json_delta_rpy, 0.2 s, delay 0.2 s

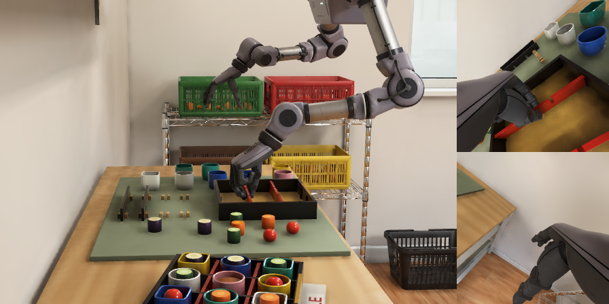R 340 -380 190, 0 0 -100, 100 0 0, 96, tips 15 -12 123, 26 105 124, 5 106 125, -16 106 122, -40 102 103. L 323 332 49, -3 1 -100, -100 0 3, 4, tips 17 -35 125, 21 -54 125, 5 -55 126, -11 -40 66, -27 -38 60. Base. Camera 482 1916 478, -7 -98 -20, -100 7 0

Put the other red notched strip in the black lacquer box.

{"left": {"position": {"x": 1.0, "y": -0.1, "z": 15.9}, "grip": 0.12, "thumb": {"thumb_x": -0.1, "thumb_y": 4.1, "thumb_z": 0.1}, "index": {"index_x": 0.6, "index_y": -4.3, "index_z": 0.0}, "middle": {"middle_x": 0.0, "middle_y": -5.1, "middle_z": -0.5}}}
